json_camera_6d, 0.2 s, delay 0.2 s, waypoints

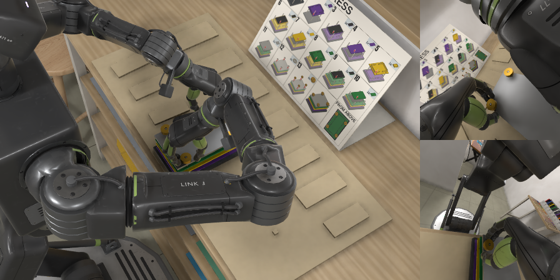R -54 42 1323, 0 58 81, -100 8 -6, 30, tips 15 24 125, 23 69 126, 6 69 125, -10 40 65, -22 40 58. L -8 -78 1408, 1 58 81, -100 0 1, 30, tips 15 -24 124, 24 -69 125, 6 -69 125, -10 -41 64, -22 -39 58. Base. Camera 1191, 0 -58 -81
{"right": {"position": [-0.054, 0.042, 1.323], "rotation": [0.096, 0.809, -0.580, -0.995, 0.078, -0.057], "gripper": 0.030, "thumb": [0.015, 0.024, 0.125], "index": [0.023, 0.069, 0.126], "middle": [0.006, 0.069, 0.125], "ring": [-0.010, 0.040, 0.065], "little": [-0.022, 0.040, 0.058]}, "left": {"position": [-0.008, -0.078, 1.408], "rotation": [-0.003, 0.813, -0.583, -1.000, 0.004, 0.009], "gripper": 0.030, "thumb": [0.015, -0.024, 0.124], "index": [0.024, -0.069, 0.125], "middle": [0.006, -0.069, 0.125], "ring": [-0.010, -0.041, 0.064], "little": [-0.022, -0.039, 0.058]}, "base": [0.000, 0.000, 0.000]}

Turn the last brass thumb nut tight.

{"right": {"position": [-0.055, 0.041, 1.322], "rotation": [0.096, 0.808, -0.581, -0.995, 0.078, -0.056], "gripper": 0.020, "thumb": [0.015, 0.030, 0.125], "index": [0.023, 0.063, 0.126], "middle": [0.006, 0.064, 0.125], "ring": [-0.010, 0.040, 0.066], "little": [-0.021, 0.039, 0.059]}, "left": {"position": [-0.008, -0.078, 1.409], "rotation": [-0.005, 0.813, -0.583, -1.000, 0.001, 0.010], "gripper": 0.022, "thumb": [0.015, -0.029, 0.124], "index": [0.024, -0.065, 0.125], "middle": [0.006, -0.065, 0.125], "ring": [-0.010, -0.040, 0.066], "little": [-0.021, -0.039, 0.059]}, "base": [0.000, 0.000, 0.000]}
